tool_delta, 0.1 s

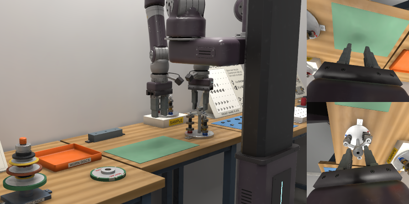R 197 321 1699, -1 100 0, -88 -1 47, 37. L 24 316 1542, 0 100 1, -71 1 -71, 39. Base. Camera 446, 0 17 98, 100 0 0

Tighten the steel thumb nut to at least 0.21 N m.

R500500500500500444500 L500500500 B500500500
